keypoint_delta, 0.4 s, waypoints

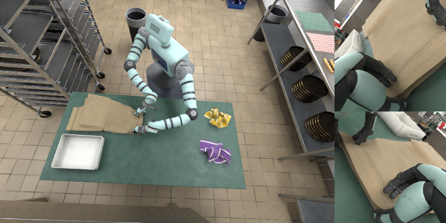R -139 1130 493, -2 98 -17, -92 -9 -39, 29, tips 13 18 105, 18 60 106, 3 60 105. L -147 1131 357, -10 99 1, 99 10 -6, 29, tips 13 -19 104, 18 -60 105, 3 -61 105. Base. Camera 1147, 6 90 43, 100 -7 0

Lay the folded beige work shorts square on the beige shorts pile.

R494501497488499495515502506t499507500i500489500m500493500 L494502500488498501513501499t500495500i500508500m500508500 B500500500
